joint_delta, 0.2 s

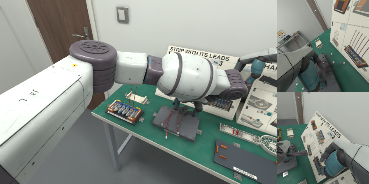R joints 92 60 -40 93 84 -84 13, 764 -381 197, -24 20 -95, 94 31 -17, 14, tips 21 40 153, 30 75 154, 6 75 154. L joints 122 -2 -102 82 72 -110 148, 714 -169 43, 0 0 -100, -42 -91 0, 4, tips 24 -41 133, 27 -75 135, 9 -55 93. Torso joints 363. Base. Camera 243 8 526, 79 8 -61, 10 -100 0

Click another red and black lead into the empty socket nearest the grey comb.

R496501499501500503499499t500500500i500501500m500500500 L467503519495464487493501i500500500m500500500 T503 B500500500
